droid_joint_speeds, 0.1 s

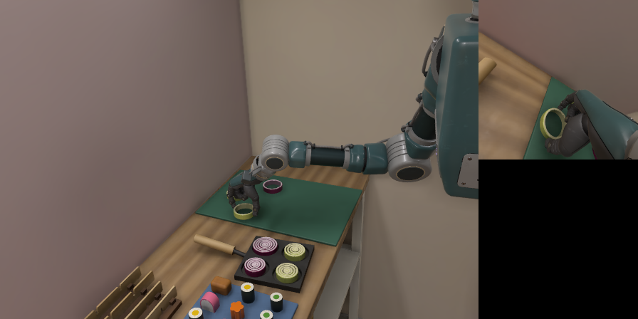R joints 12 29 -17 94 10 -65 35, 561 -259 34, 2 -1 -100, 97 -26 2, 39, tips 15 10 124, 15 84 125, 7 43 73, -10 40 65, -21 39 59. Torso joints 797. Base. Camera 149 622 660, 38 -82 -43, -92 -38 -9

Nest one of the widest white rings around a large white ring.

[-0.06, 0.03, 0.03, 0.37, -0.01, -0.30, 0.06, 0.61, 0.000, 0.000, 0.000, 0.000, 0.000, 0.000, 0.000, 0.000, 0.000, 0.000, 0.000, 0.000, 0.000, 0.000, 0.000, 0.000, 0.000, 0.000, 0.00]
